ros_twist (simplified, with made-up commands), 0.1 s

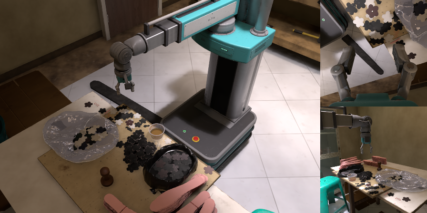R 652 -43 227, 0 0 -100, 90 -43 0, 49. Camera 1201 710 1026, -51 -51 -70, -70 71 0

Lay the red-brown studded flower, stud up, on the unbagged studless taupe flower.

twist: {linear: {x: 0.000, y: 0.000, z: -0.106}, angular: {x: 0.00, y: 0.00, z: 0.00}}
gripper: {position: 0.049}
